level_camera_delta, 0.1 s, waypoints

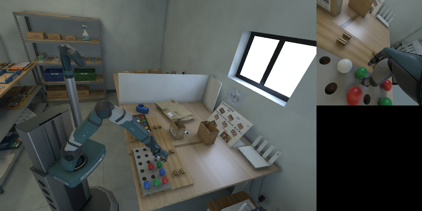R 105 907 749, -11 99 4, 99 11 11, 31, tips 15 15 124, 15 78 125, 7 44 74. Base. Camera 1761, 5 51 86, 100 -10 0

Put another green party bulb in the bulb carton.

R499507500500499500501t500500500i500500500m500500500 B500500500
